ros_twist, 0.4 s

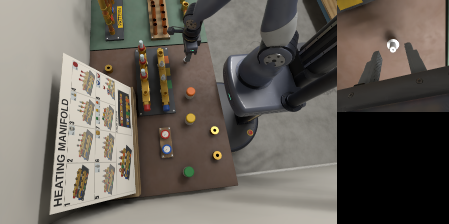R 335 -146 66, 0 0 -100, 0 -100 0, 42. Base. Camera 507 369 801, -6 -31 -95, -99 12 3

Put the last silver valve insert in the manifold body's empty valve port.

twist: {linear: {x: -0.001, y: 0.000, z: -0.072}, angular: {x: 0.00, y: 0.00, z: 0.00}}
gripper: {position: 0.042}
cmd_vel: {linear: {x: 0.000, y: 0.000}, angular: {z: 0.000}}
